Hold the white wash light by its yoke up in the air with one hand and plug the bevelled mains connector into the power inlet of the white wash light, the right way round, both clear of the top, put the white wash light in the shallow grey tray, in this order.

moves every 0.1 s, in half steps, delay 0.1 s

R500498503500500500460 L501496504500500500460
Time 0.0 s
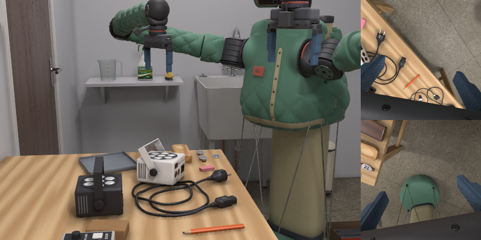C513 R479545651500600500433500574110e434507768 L567525518500600500568500426110e688489552

R501502492501498504460 L497500502500504500460
R504510475501494509460 L493506500501512502460
R506518454504490516460 L489514498502520503474
R508526433505488524460 L485520496504528505500
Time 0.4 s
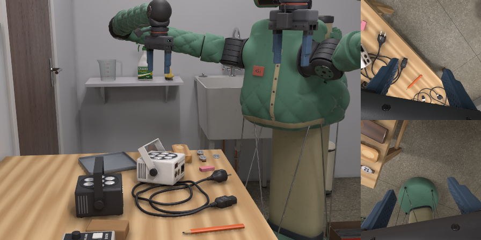C513 R479546648496600501430496572072e434506764 L566527518499600501563501423064e688490552

R510532419505484528460e512484383 L482524496505534504500
R510534414505484531476e518482381 L480526497505536504500
R510532414505484531500e522484380 L479524498505536504500
R511532416505482531500 L479522498505536506500
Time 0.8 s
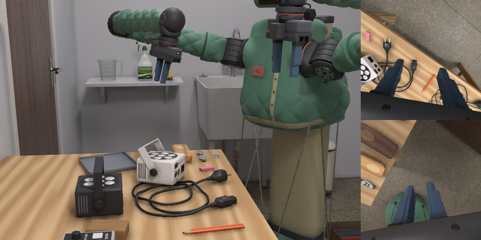C513 R481554630475597504426478563019e436502743 L562533516497600505542506410054e685493550

R511530416505482531500 L480522497505534506500
R513532412505482531500e548466382 L480526497505536504500e467510489
R512532410505482531500e559452384 L480526497505536504500e465506489
R510528411505482531500e559468386 L480522497505536506500e465510489
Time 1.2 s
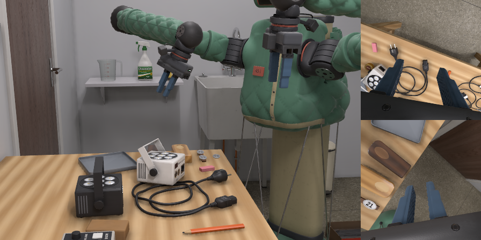C513 R483561611454589504425459552019e443497720 L558539514496599510517511402054e682495548

R510528411505484531500 L480522497505536506500e465516486
R510528414505484531500 L480524497505534504500e461514486
R510530411505482531500 L479524498505536504500e461514486
R512530410505482531500 L480526497504536505500e462512488
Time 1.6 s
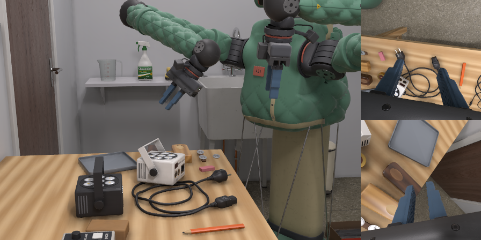C513 R486568592435576502431441541019e455492697 L554544513496599515491515402054e677497546

R513528409505482531500 L480524497504536505500
R515528411505482531500 L482524496504534505500
R512526415505482528500 L480524497506534505500
R512526415505482528500 L480524497506536505500
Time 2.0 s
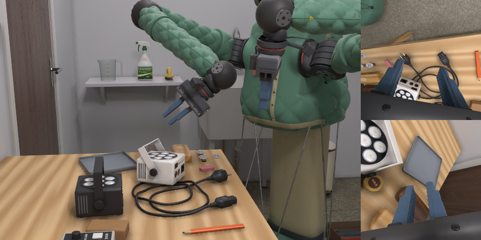C513 R488575572420560496441425530019e469493678 L550551511497598520465517408054e672499544

R510520429505486524500 L480524497504536505500
R508514450503490518500 L480524497504536505500e453514489
R503506473500494510500 L482524498505536504500e451512491
R501500492 L482524498505536504500e451516491
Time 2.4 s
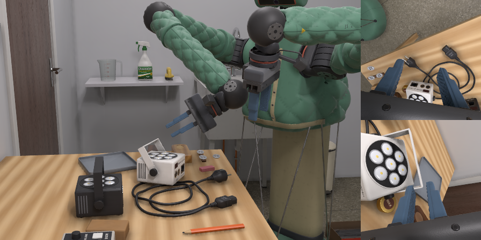C513 R490579558413548491451416522019e482495664 L546557510499597524441519421054e666502542

L482524496504536505500e453522489
R500496503500498500500 L481524494505536506500e450522489
L483526493506536505500
R501498502 L482526496505534504500
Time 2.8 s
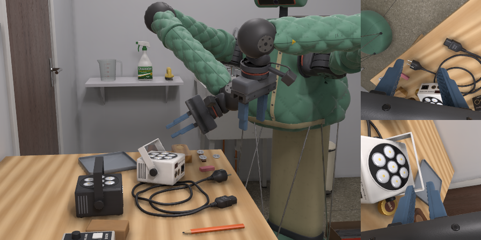C513 R490579558412547489452415522019e483495663 L541563508503596528420520443054e657505541

L482526496504534505500
L482524496504536505500
L482524496504536505500e447522494
L482524496505534504500e446518497
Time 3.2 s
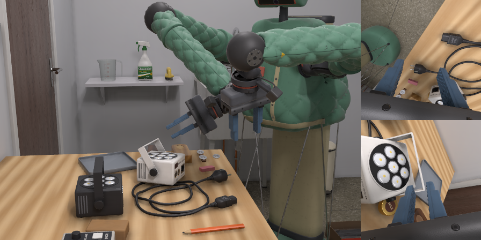C513 R490579557412547489452415522019e483496663 L538569506507595530409519464054e652508540

L484524494505536504500e443520496
L484524494504536505500e442524495
L483526493505536506500e446526497
L483526493506536505500
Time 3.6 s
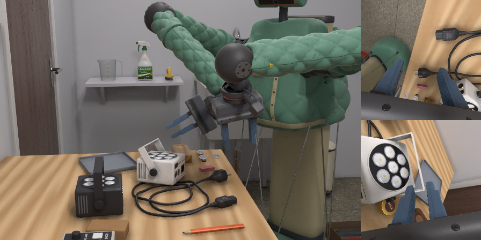C513 R490579557412547489452415522019e483496663 L534575504512594531402516489054e645511539

L482524496505536504500
L482524496504534505500
L482524496504534505500
R501496504 L484524492504536505500e442524502
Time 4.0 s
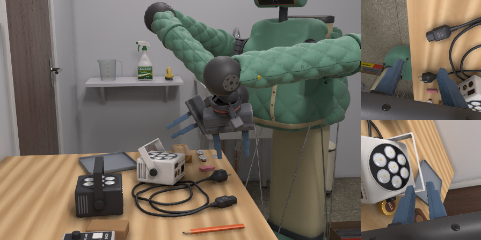C513 R490579557413547489452415522019e483496663 L530581503517593531402513515054e637515539

L483526493504536505500e441522503
L481524494505536504500
L482526496505536504500
L483524493504536505500
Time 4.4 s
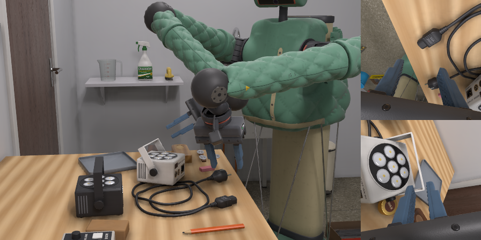C513 R490579558412547489452415522019e483495663 L526588500523593529411508544054e627519539

L484524492504536505500
L483524493504534505500e441526508
L482524496506534505500e444522511
L484522494505534504500e444526511
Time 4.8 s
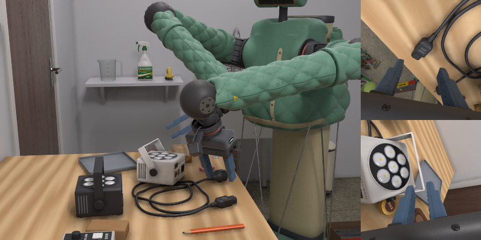C513 R490579557412547489452415522019e483495663 L522593498526593527423504564054e622521540

L486518495502528503500
L489512495502520503500
L494506499501512502500
hold
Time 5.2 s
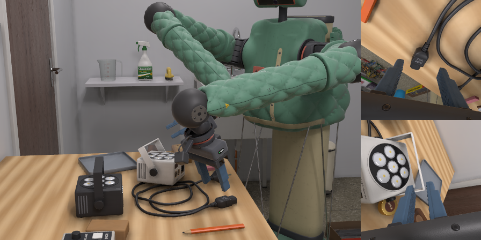C513 R490579558412547489452415522019e483495663 L520597497529593524436500577054e617524541

hold
hold
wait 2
R501496504 L501494504
R499494506 L502492506
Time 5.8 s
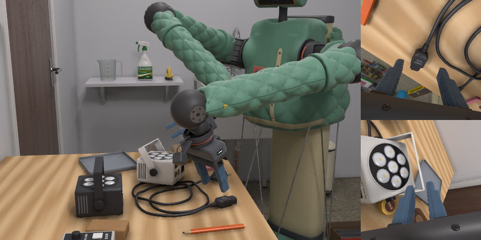C513 R490579558412547489452415522019e483495663 L520597497529593524437500578054e616524541

hold
hold
L500496503
hold
R494502502 L504500505500500500492
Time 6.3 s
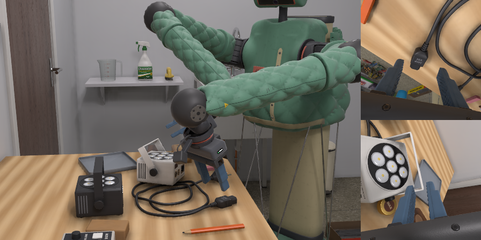C513 R490579558412547489452415522019e483495663 L520597497529593524437500577054e616524541

R480510500 L511512509
R466518497498498501500 L518524514
R462520498 L522532516498500501500
R463518497 L521534515
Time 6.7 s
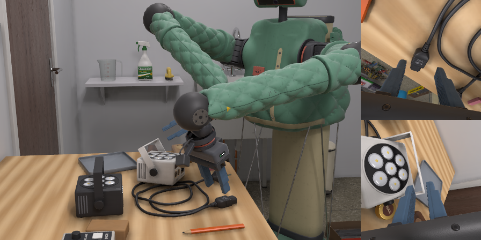C513 R486582557412547489452415522019e481497663 L522600498529593524437500577046e619525540

R466514497 L515530511e493524500
R466514497 L506524508e480524502
R467514499 L504520505e475522503
R474512499 L501518504
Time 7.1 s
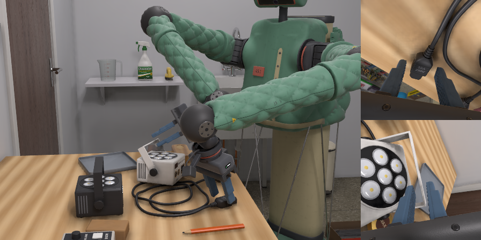C513 R479586556412547489452415522019e479499664 L525607500529593523437500577046e623528539

hold
hold
R502494503500500500481 L501496502500498500460
L501496502500498500460
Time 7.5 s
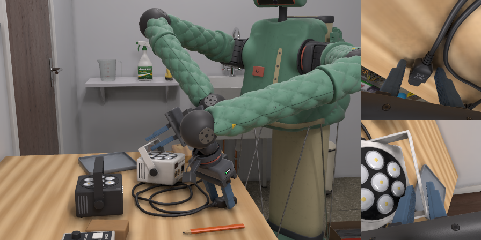C513 R475588555412547488452415522019e478501665 L525610500529593523437500577046e622529539

L500496503500500500460
L501496504500500500460
hold
hold
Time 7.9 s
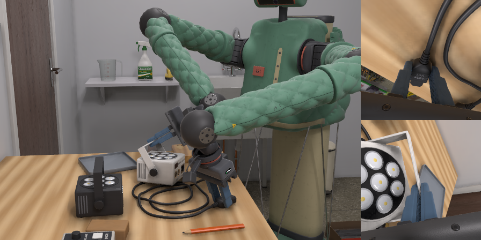C513 R475587555412547488452415522003e478501665 L525610500529593524436500577027e622529539

hold
hold
L500496503
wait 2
R498476501 L502480503
R498452501 L506460505
R502426503499502496500 L507440507e492486503
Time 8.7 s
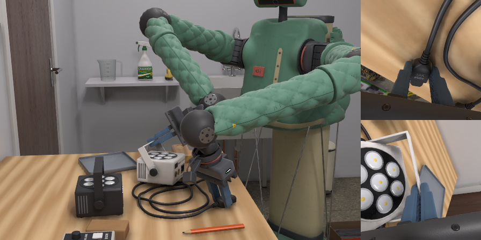C513 R475586555412547489452415521003e478500665 L525609500529593524436500577027e623529539

R507418510499504491500 L510428510501500502500e492478503
R508432519503508483500 L506420515502500503500
R513464528507514475500 L503426518502498506500
R514482529511516470500 L495434521505498511500
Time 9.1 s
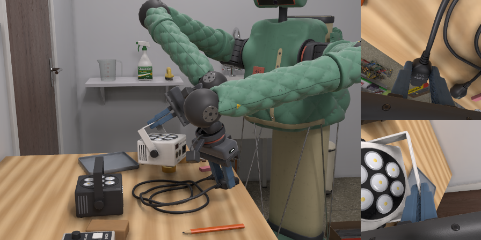C513 R476573557415553492447418521003e477492669 L526596502527593524436499577027e627522539

R515486531511516470500 L493444525509496516500
R516486533509518469500 L488450531511494519500e509500499
R517484534509518469500 L484456539514494522500
R517484534511518467500 L480458541513494525500
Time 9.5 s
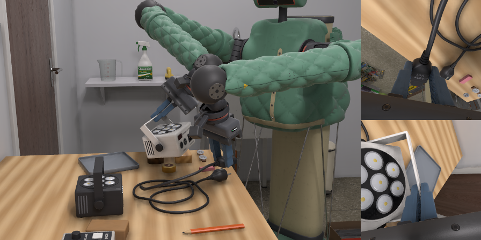C513 R479570563429570507433429521003e473493673 L525584506517594530435488575027e633519539

R517484534511518467500e492520499 L480460541514494527500
R519486533512518469500e501506494 L482460537514494527500
R521482532509518469500e499506496 L482460537514494527500
R521482532511518467500e500504497 L481458538514492527500
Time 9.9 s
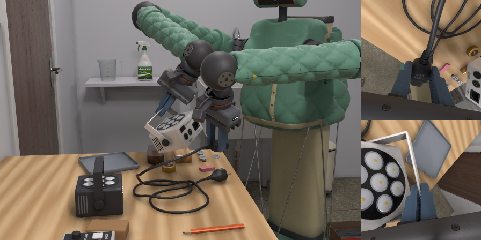C513 R483567570448583522421444524003e470494676 L520576514499592539436469570027e641520538

R519482533511518467500e502500499 L479456540513492525500
R519482533511518467500e506492498 L479454540513494525500
R519480533511518467500e504496499 L481456538514494527500
R521478532511518467500e496512498 L482458537514494527500
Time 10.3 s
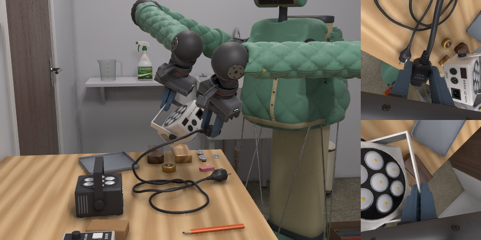C513 R487565576471589535413461529003e470490678 L516568522480586547440451563027e648522537

R521480532511518467500e487528499 L484458536514494527500
R521480532511518467500e490522500 L481456538514494527500
R518480532511518467500e494514499 L482456537515494524500
R521478529511518467500e492520499 L482454537513494525500
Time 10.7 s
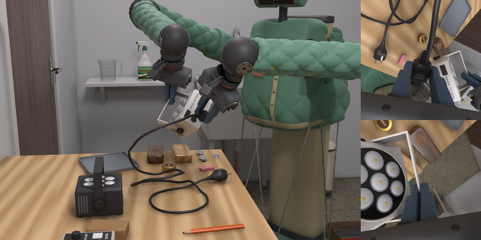C513 R491561583497589545410478537003e467490682 L512560529463575554448434555027e655525537

R521478529511518467500e484534499 L484456539514494527500
R519478530511516467500e480544502 L482456537514494527500e506538495
R518476532513518466500e478546504 L482454537514494527500e503552498
R519476530513518466500e478548504 L482456537513494525500e502560499
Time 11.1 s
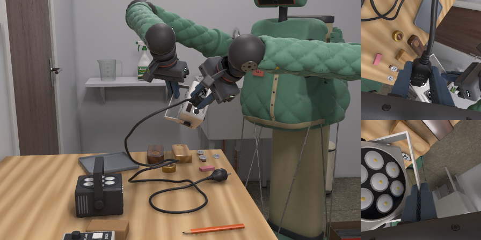C513 R496557588522583551412494547003e463492685 L509551537448561559459421545027e660529537

R518478529513518466500e479546505 L484454536513492525500e500560500
R520476528513518466500e479546508 L482454537514492527500e496562501
R520474528511518467500e477548509 L484454536514494527500e493562500
R518474529513516466500e477548512 L487458537513496525500e490562500
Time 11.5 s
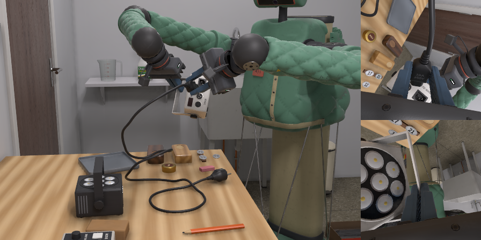C513 R500552595549568555420511559003e456500692 L504541545434543562474410534027e663543538

R518474529513516466500e478548514 L491464539511496522500e488562504
R517476527511516467500e478546514 L495472538510496517500e490560503
R516476526509516469500e479546515 L500480542508496514500e491558504
R511480519509514474500e484540509 L505490541e494552505
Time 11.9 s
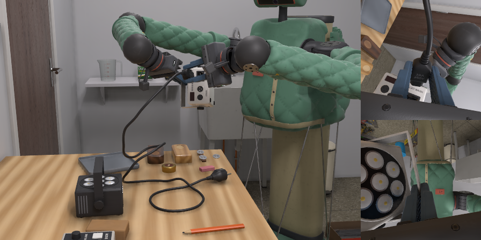C513 R504548600567552554429521568003e451505697 L503535551427529562485405527027e664551538

R509484516506510481500 L509496540501500504500e492548506
R506490508 L512500538
L513502535
R501494502498500497500 L508500521
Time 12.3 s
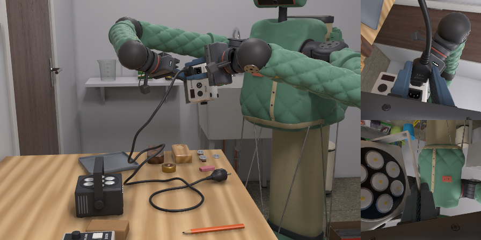C513 R506546602576540551438525574003e448508701 L504535559426525562488404525027e665559539

hold
hold
R498496504498500497500
hold
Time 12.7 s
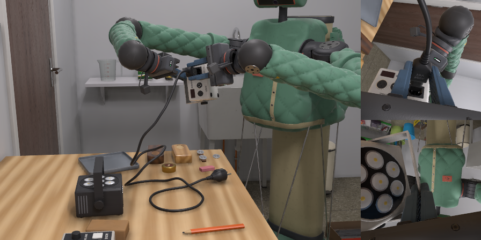C513 R506546602576540551438525574003e448509701 L505535561426525562488404525027e666559540

hold
R502494503
hold
R502494503
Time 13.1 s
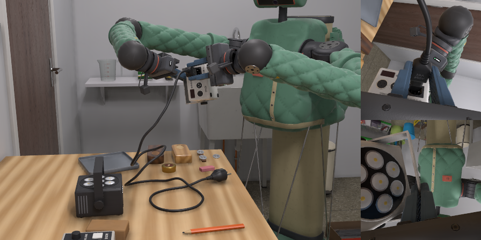C513 R506546602577540551438526574003e448509701 L505535561426525562488404525027e666559540

hold
hold
hold
L508494511502500506500
L516492518503500508500e502532506
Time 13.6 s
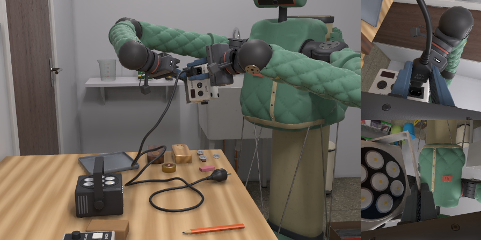C513 R506546602577540551438526574003e448509701 L505535561426525562488404525027e666559540

R501496504496500498500 L517494520502500506500e500536507
L512498516e492532506
R500494503498500497500 L506498515
L504498516
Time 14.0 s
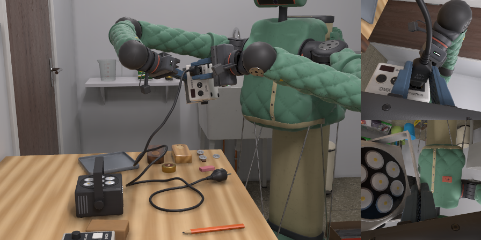C513 R506546603576540550438526574003e448509701 L508535564425522562492403523027e669563541

L504500516
L506500515
L508498514
L506498515500500503500
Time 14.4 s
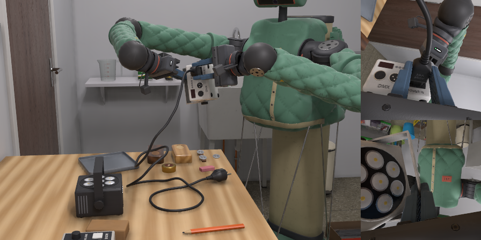C513 R506546603576540551437526573003e448509701 L509536567425521562492403523027e670564541

R500494500 L505498514
L503498510500500500500
hold
L499498508
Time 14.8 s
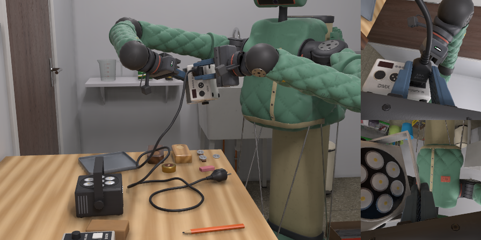C513 R506546603576540552436526573003e448509700 L510536568424521561492403523027e671564542

hold
L501500514
L501502522498500501500
L500504527498498501500
L501504529
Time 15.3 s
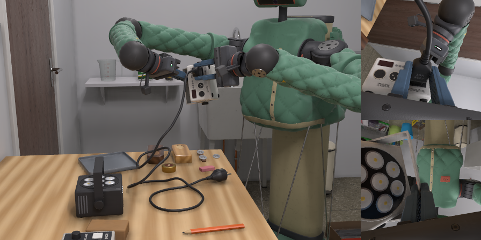C513 R506546603576540552436525573003e448509701 L510536569423521561492403523027e672564542

L499506530500498500500
L499508533501498502500
L497510537504498499500e493508500
L495510538506500498500e492506499
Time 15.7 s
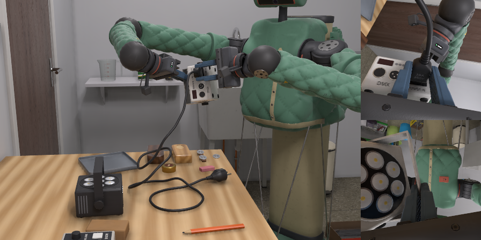C513 R506547604574540553435525572003e448509701 L511537571421520558492403522028e674565542

L494506536497504502500e479508498
L491502536486506505500e470510497
L491504531497506500500
L492508530511504495500
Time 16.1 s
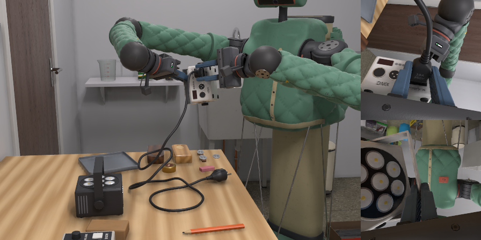C513 R506547605574540553435525572003e448509701 L512537572420520557493403525028e676563542

L494506529508504497500
L494504529496506501500
L491502529
hold
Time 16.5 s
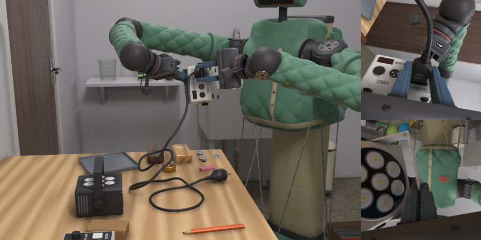C513 R506547604574540553435525572003e448509701 L512538572420519557492403522027e676564542

hold
hold
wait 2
L492498516499506498500
L488494504499508498500
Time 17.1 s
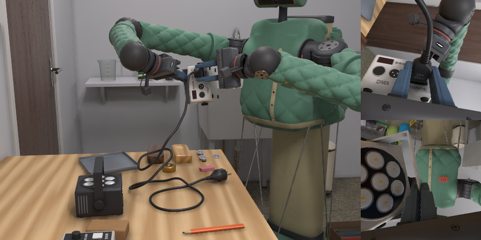C513 R506547604574540553435525572003e448509701 L511538572421519558492403522027e676564542

L487490492497508500500
L489490488
L496492495
L504494505498498501500
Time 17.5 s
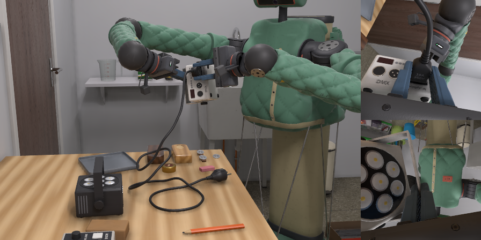C513 R506546602577540550438526574003e448509701 L510536569424521561492403523027e671565542

L506496508
hold
hold
hold
